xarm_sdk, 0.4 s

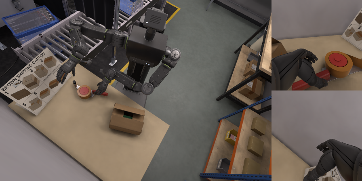R 472 -417 1132, 35 -13 -93, 87 -31 37, 81, tips 13 -11 103, 18 88 105, 3 90 105, -10 90 102, -23 86 86. L 356 -289 867, 3 -54 -84, -100 -6 0, 62, tips 13 -2 104, 17 -77 105, 4 -76 105, -11 -77 102, -23 -78 91. Base. Camera 898 -32 1972, -50 4 -87, -23 96 18
right.set_servo_cartesian([471.9, -416.6, 1132.3, 158.2, 0.3, 70.3])
right.set_gripper_position(850)
right.move_thumb(12.6, -10.6, 103.1)
right.move_index(17.9, 87.6, 104.8)
right.move_middle(3.4, 89.9, 104.9)
right.move_ring(-10.5, 90.4, 102.0)
right.move_little(-22.8, 86.0, 86.5)
left.set_servo_cartesian([356.1, -289.3, 867.2, 179.8, -32.9, -86.2])
left.set_gripper_position(654)
left.move_thumb(13.0, -1.8, 104.3)
left.move_index(17.4, -76.6, 105.3)
left.move_middle(3.6, -76.2, 105.2)
left.move_ring(-10.5, -77.2, 102.1)
left.move_little(-23.2, -78.0, 90.7)
base.move(0.0, 0.0, 0.0)

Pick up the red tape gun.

right.move_index(17.1, 89.8, 103.6)
right.move_ring(-10.5, 90.6, 101.9)
right.move_little(-22.8, 85.6, 86.5)
left.set_servo_cartesian([357.8, -288.1, 814.5, 179.9, -32.9, -86.8])
left.set_gripper_position(652)
left.move_thumb(13.1, -1.8, 104.3)
left.move_index(17.4, -76.1, 106.0)
left.move_middle(3.6, -76.4, 105.2)
left.move_ring(-10.5, -77.1, 102.1)
left.move_little(-23.2, -78.0, 90.9)
base.move(0.1, -0.1, 0.0)
